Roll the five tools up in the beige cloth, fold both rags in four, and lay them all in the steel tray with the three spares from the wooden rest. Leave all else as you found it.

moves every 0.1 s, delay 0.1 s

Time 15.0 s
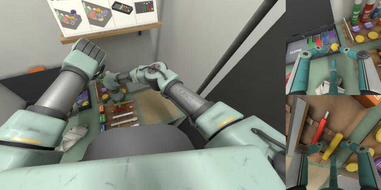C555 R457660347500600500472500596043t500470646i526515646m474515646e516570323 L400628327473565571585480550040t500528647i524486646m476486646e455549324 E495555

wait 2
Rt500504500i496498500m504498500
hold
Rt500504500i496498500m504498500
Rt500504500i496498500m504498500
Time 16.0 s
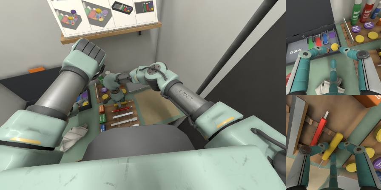C555 R457660347500600500472500596028t500478646i519511647m481511647e516570323 L400628327473565571585480550040t500528647i524486646m476486646e455549324 E495555

Rt500499500i496497500m504497500
Rt500499500i495497500m500499500
Ri495497500
Rt500507498i494496497m507496497
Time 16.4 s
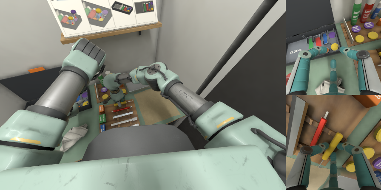C555 R457660347500600500472500596024t500477647i516509647m484510647e516570323 L400628327473565571585480550040t500528647i524486646m476486646e455549324 E495555

Rt500518492i483489488m520488488
Rt500527486i473483479m530483479
Rt500528484i473482477m527482478
Rt500529483i480482483m519482484
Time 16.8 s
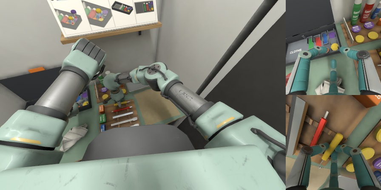C555 R457660347500600500472500596011t500479646i506508643m494508643e516570323 L400628327473565571585480550040t500528647i524486646m476486646e455549324 E495555

Rt500527485i478483480m521483481
hold
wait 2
R502496499
R502493499
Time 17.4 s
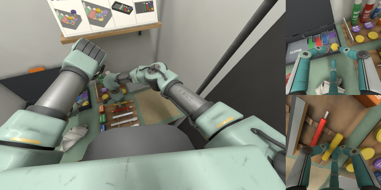C555 R457660347500600500472500596010t500480646i505508643m495508642e516570323 L400628327473565571585480550040t500528647i524486646m476486646e455549324 E495555

R502490499
R501488499
R503485498
R504482497
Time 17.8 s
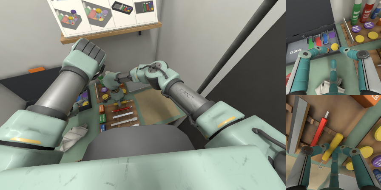C555 R457658347500600500472500596010t500480646i505508643m495508642e517568323 L400628327473565571585480550040t500528647i524486646m476486646e455549324 E495555

R506480497
R506478497
R506478497
R506479498
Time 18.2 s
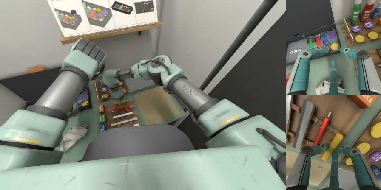C555 R458652347500600500471500596010t500480646i505508643m495508642e519564326 L400628327473565571585480550040t500528647i524486646m476486646e455549324 E495555

R505485498
hold
hold
hold
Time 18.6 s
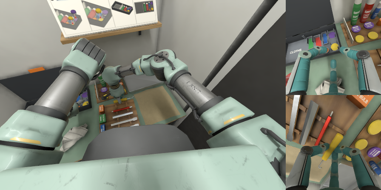C555 R460647346500600500471500596010t500480646i505508643m495508642e521559327 L400628327473565571585480550040t500528647i524486646m476486646e455549324 E495555

R501498499
hold
R501496499e497497499 L501496499
R501489499e497491499 L501489499e503493500
R501480499e498482499 L501480499e503484500
R501471499e499476500 L501472499e503476500
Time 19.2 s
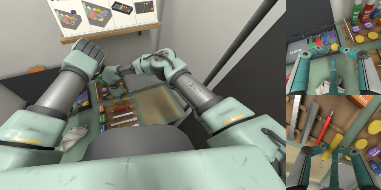C555 R460647346500600500472500596010t500480646i505508643m495508642e521558327 L400628327473565571585480550040t500528647i524486646m476486646e455548324 E495555

R502469498e500475500 L502469498e503473500
R502471498e500476500 L502471498e503474500
R502476498e499480499 L501475498e502478500
R501484499e497487498 L501484499e501486500
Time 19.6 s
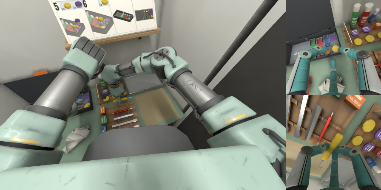C555 R459643343500600500472500596010t500480646i505508643m495508642e520554324 L399624323473565572585480549040t500528647i524486646m476486646e455544320 E495555

Le501494500
hold
hold
hold
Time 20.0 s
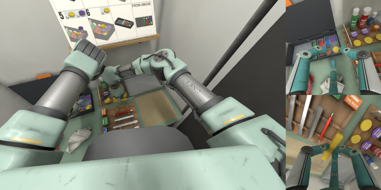C556 R458649342500600500472500596010t500480646i505508643m495508642e519560322 L398630322473565572585480549040t500528647i524486646m476486646e454550319 E495555

hold
hold
hold
R501499496500499500500
R498500491500497500500
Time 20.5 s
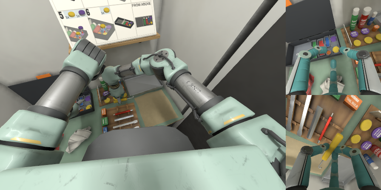C556 R458648342500600500472500596010t500480646i505508643m495508642e519560322 L398629322473565572585480549040t500528647i524486646m476486646e454550319 E495555

R495502484500494500500e498512498
R492503477500492500500e499517497
R489503471500489500500e499523496
R487502468500487500500e498526494
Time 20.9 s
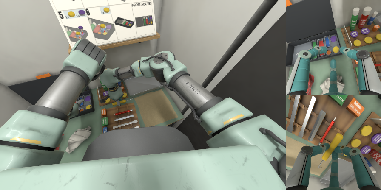C556 R456649337501600500466500594010t500480646i505508643m495508642e519562322 L398629322473565572585480549040t500528647i524486646m476486646e454550319 E495555

R486500466500485500500e497532492
R485497467500484500500e497534490
R486495470500484501500e497536489
R488493476500485501500e497540486
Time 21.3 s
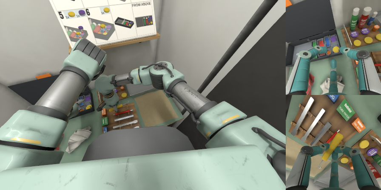C556 R451650326501600500450500587010t500480646i505508643m495508642e518571320 L398629322473565572585480549040t500528647i524486646m476486646e454550319 E495555

R491491484500486501500e497541484
R497491493500488500500e498542482
R504492503500491500500e501541481
R513494512e505542481
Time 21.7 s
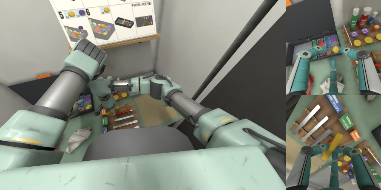C556 R448647322500600500437500578010t500480646i505508643m495508642e518584315 L398629322473565572585480549040t500528647i524486646m476486646e454550319 E495555

R523498520e510542480
R533503525501501500500e515542480
R542508528501504500500e518542478
R550513529501506500500e521542476
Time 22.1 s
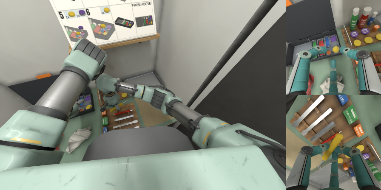C556 R459650331500600500436500577010t500480646i505508643m495508642e525603309 L401631324473565571585480550040t500528647i524486646m476486646e457552321 E495555

R556517527501508500500e522542474
R561520523501509499500e523540472
R563521519500510499500e522538470
R565522514500510499500e521535469
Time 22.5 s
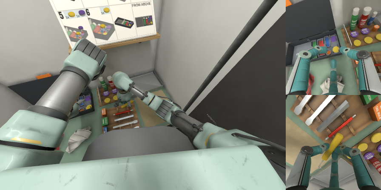C556 R475654338500600500443500582010t500480646i505508643m495508642e530615298 L398629322473565572585480549040t500528647i524486646m476486646e454550319 E495555

R565523510500510500500e520532468
R565523505501509499500e520529468
R564522501501509499500e520525470
R562520498500509499500e520522472
